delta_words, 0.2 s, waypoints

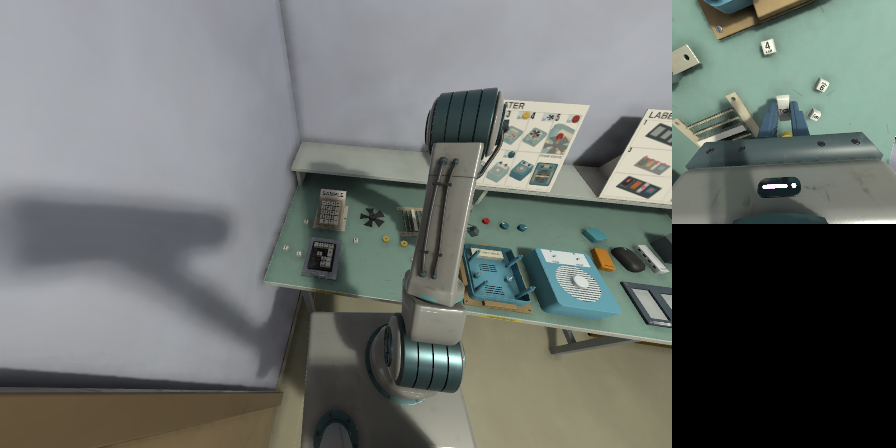R 350 713 437, 0 100 0, -36 0 -93, 17. Base. Camera 767, 0 80 60, 100 0 0

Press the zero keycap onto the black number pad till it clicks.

R left 34 up 24 near 5 ccw 15 close 4 B500500500
